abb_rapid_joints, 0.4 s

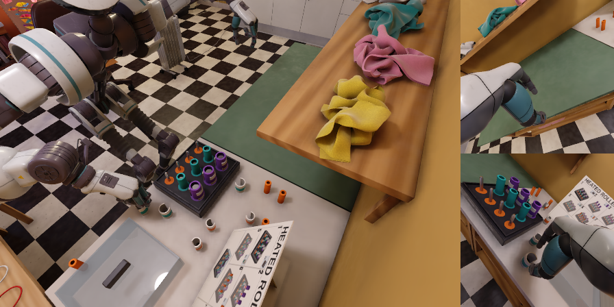R joints -15 78 48 140 68 -59 25, 515 -362 77, 1 0 -100, 94 34 1, 29, tips 22 24 153, 22 92 155, 8 54 93. L joints 135 104 -78 138 84 -76 35, 490 447 240, 0 0 -100, -100 0 0, 34, tips 21 -21 153, 21 -95 155, 9 -54 93. Torso joints 291. Base. Camera 960 -480 722, -33 53 -78, 87 50 -3
T_ROB_R: MoveAbsJ [-15.0,78.1,48.2,140.5,67.9,-59.2,24.8], vmax, fine, tool0;
T_ROB_R: g_MoveTo 29.3;
T_ROB_R: Set_thumb [21.7,23.7,152.9];
T_ROB_R: Set_index [22.1,92.5,155.0];
T_ROB_R: Set_middle [8.3,54.3,92.8];
T_ROB_L: MoveAbsJ [135.3,104.5,-77.6,138.0,83.9,-75.8,34.9], vmax, fine, tool0;
T_ROB_L: g_MoveTo 33.6;
T_ROB_L: Set_thumb [21.3,-20.5,152.9];
T_ROB_L: Set_index [21.3,-94.9,154.8];
T_ROB_L: Set_middle [8.6,-54.2,92.5];
Set_torso [290.7];
Set_base [0.0,0.0,0.0];

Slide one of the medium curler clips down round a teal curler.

T_ROB_R: MoveAbsJ [-15.0,78.2,48.0,140.5,67.6,-59.2,25.0], vmax, fine, tool0;
T_ROB_R: Set_thumb [21.6,23.9,152.9];
T_ROB_R: Set_index [22.0,92.2,154.9];
T_ROB_R: Set_middle [8.0,54.7,92.6];
T_ROB_L: MoveAbsJ [135.2,104.4,-77.6,138.0,83.8,-75.8,34.9], vmax, fine, tool0;
T_ROB_L: g_MoveTo 33.5;
T_ROB_L: Set_thumb [21.4,-20.1,152.9];
T_ROB_L: Set_index [21.4,-95.7,154.8];
T_ROB_L: Set_middle [8.6,-54.5,92.3];
Set_base [0.0,-0.1,0.0];
